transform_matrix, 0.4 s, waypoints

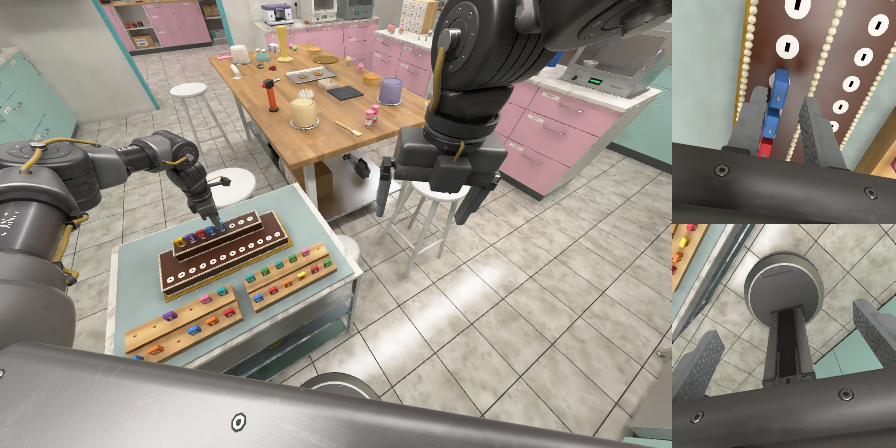R 378 -87 498, 0 0 -100, 0 -100 0, 110. L 578 492 151, 0 0 -100, -79 -62 0, 29. Camera 127 10 749, 64 9 -77, 13 -99 0
right matrix: 1.000 -0.001 -0.002 0.378 -0.001 -1.000 0.000 -0.087 -0.002 0.000 -1.000 0.498; gripper: 0.110
left matrix: 0.617 -0.787 0.004 0.578 -0.787 -0.617 0.003 0.492 0.000 -0.005 -1.000 0.151; gripper: 0.029

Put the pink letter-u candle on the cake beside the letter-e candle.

right matrix: 1.000 -0.002 -0.001 0.377 -0.002 -1.000 0.000 -0.086 -0.001 0.000 -1.000 0.499
left matrix: 0.616 -0.788 0.003 0.419 -0.788 -0.616 0.001 0.460 0.001 -0.003 -1.000 0.137
